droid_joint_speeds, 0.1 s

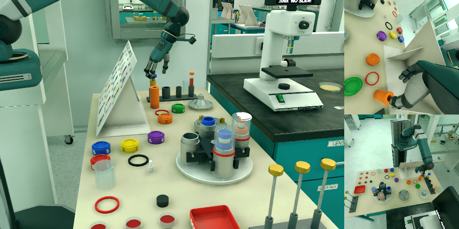R joints 9 53 70 88 147, 580 -72 161, 8 32 -94, -93 -31 -18, 51, tips 15 14 124, 21 80 126, 4 80 125. Torso joints 643. Base. Camera 67 -1152 485, 43 81 -39, 88 -47 0

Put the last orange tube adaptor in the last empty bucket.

[-0.27, 0.42, -0.40, 0.31, 0.76, 0.47, 0.000, 0.000, 0.000, 0.000, 0.000, 0.000, 0.000, 0.000, 0.000, 0.000, 0.000, 0.000, 0.00]
